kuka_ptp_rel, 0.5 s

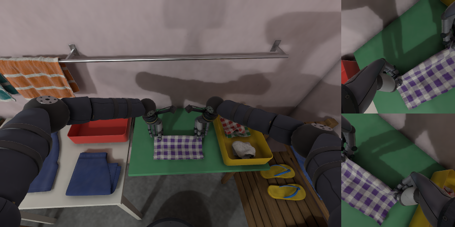R joints 60 29 -85 72 69 -63 42, 540 -136 856, -51 8 -86, 86 10 -50, 0, tips 16 42 124, 22 54 126, 4 52 125, -12 49 120, -28 52 109. L joints 74 18 -111 71 80 -52 62, 531 51 856, -50 -13 -86, -86 2 50, 0, tips 15 -44 123, 22 -56 126, 4 -55 125, -12 -50 121, -28 -52 109. Torso joints 821. Base. Head 0 50. Camera 127 0 1528, 64 0 -77, 0 -100 0

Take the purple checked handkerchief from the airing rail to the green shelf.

R: PTP_REL {A1 0.70, A2 -6.26, A3 0.58, A4 -13.10, A5 2.56, A6 1.83, A7 -7.15}
L: PTP_REL {A1 -2.81, A2 -4.39, A3 2.84, A4 -12.89, A5 3.97, A6 0.06, A7 -9.66}
